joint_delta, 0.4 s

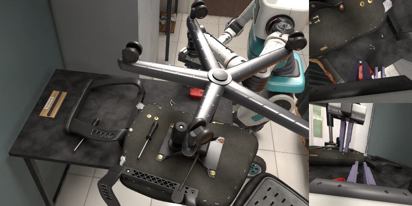R joints 28 0 -69 82 -36 -5 -118, 435 287 828, 44 90 0, 90 -44 0, 18. L joints 92 74 -87 116 91 -98 109, 383 366 874, -3 7 -100, 92 -38 -5, 11. Torso joints 278. Base. Camera 338 1448 1845, 13 -69 -72, -98 -21 2

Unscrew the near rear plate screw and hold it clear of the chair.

R501500499500500500501500 L512373485428518539522496
